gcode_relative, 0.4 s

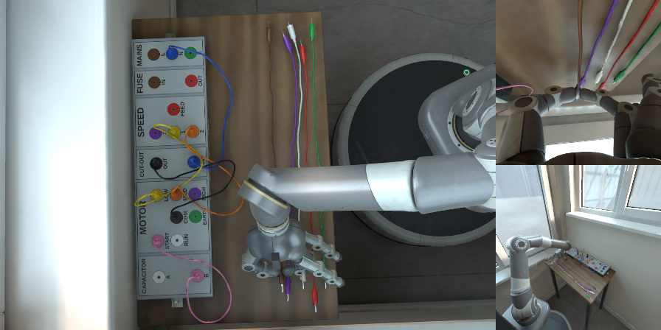R 596 99 41, 13 55 -82, -92 38 11, 4, tips 0 -16 158, 30 114 165, 0 12 161, -30 115 165. Base. Camera 614 12 1373, -4 -11 -99, -90 43 -1

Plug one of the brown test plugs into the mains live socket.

G91 G1 X-0.3 Y-0.1 Z14.6 A-0.1 B0.0 C-0.1 S0.0
M100 (thumb) 0.0 1.0 -0.4
M100 (index) 0.0 -9.7 5.9
M100 (middle) 0.0 -2.2 -1.4
M100 (ring) 0.0 -7.4 4.7
